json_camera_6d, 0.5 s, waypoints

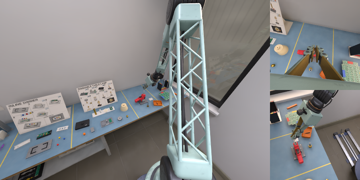R 118 -31 1104, -30 36 88, 86 -30 41, 7. Camera 866, 0 -81 -59
{"arm": {"position": [0.118, -0.031, 1.104], "rotation": [-0.419, -0.882, 0.218, 0.858, -0.305, 0.414], "gripper": 0.007}}

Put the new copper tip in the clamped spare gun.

{"arm": {"position": [0.118, -0.028, 1.107], "rotation": [-0.418, -0.882, 0.215, 0.856, -0.304, 0.418], "gripper": 0.000}}
